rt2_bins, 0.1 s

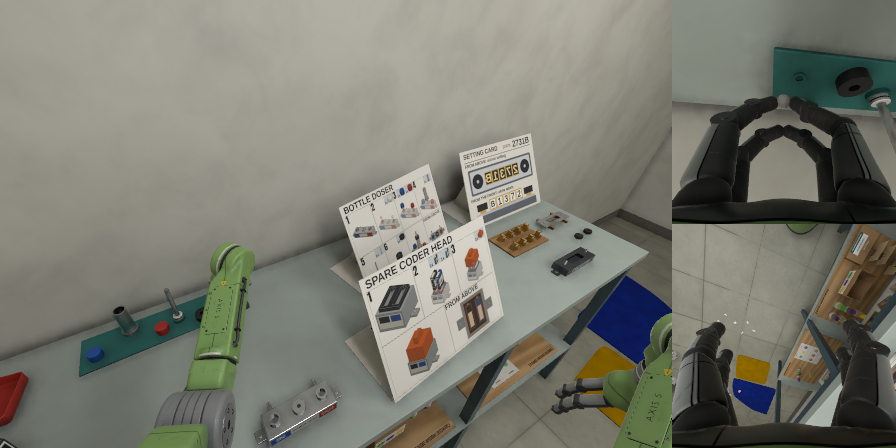R 403 -466 969, 0 0 -100, 57 82 0, 126, tips 18 -74 147, 18 74 147, -18 74 147, -18 -74 147. L 726 354 926, 45 36 -82, -63 78 -1, 11, tips 19 12 146, 18 -14 146, -18 -6 144, -18 6 144. Base. Head 4 36. Camera 123 6 1607, 80 6 -59, 7 -100 0

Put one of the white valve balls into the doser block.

0 128 128 128 128 128 128 0 128 128 128 128 128 128 128 128 128 128 128 128 112 118 134 128 129 130 255 128 128 128 128 128 128 128 128 128 128 128 128 128 128 128 128 128
